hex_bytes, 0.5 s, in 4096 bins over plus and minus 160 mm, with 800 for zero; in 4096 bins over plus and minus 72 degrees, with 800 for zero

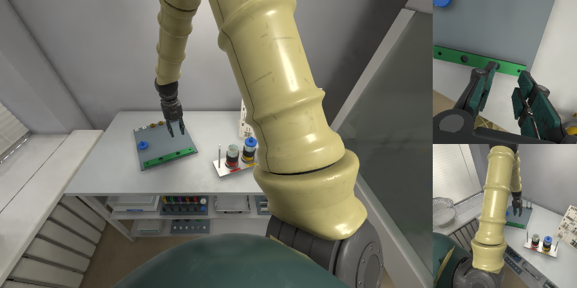R -190 538 624, 0 100 0, 93 0 36, 36. Head -39 45. Camera 705, 0 71 70, 100 0 0

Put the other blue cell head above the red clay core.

AD232D9A5800800800AD1800800
